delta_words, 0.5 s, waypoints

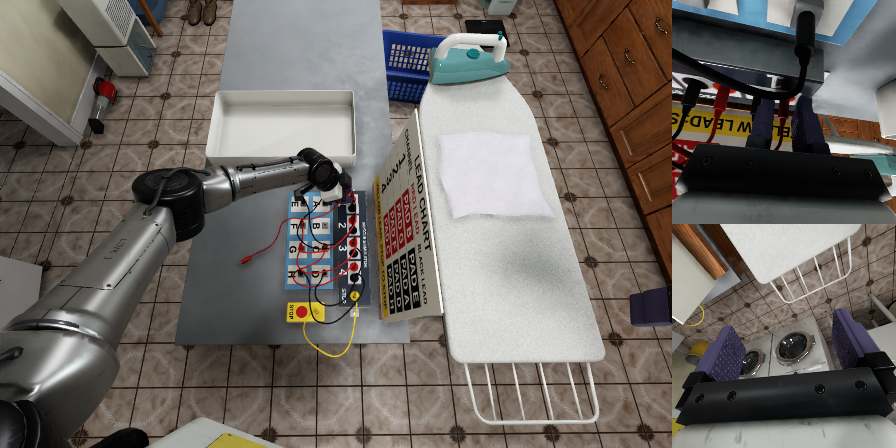R 417 373 19, 0 100 0, 96 0 -30, 94. L 27 780 390, 46 89 0, -1 0 100, 21. Head 17 69. Camera 850, 0 93 36, 100 0 0

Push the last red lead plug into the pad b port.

R right 0 L left 74 up 108 near 22 tipnear 5 ccw 6 tipleft 17 E501500
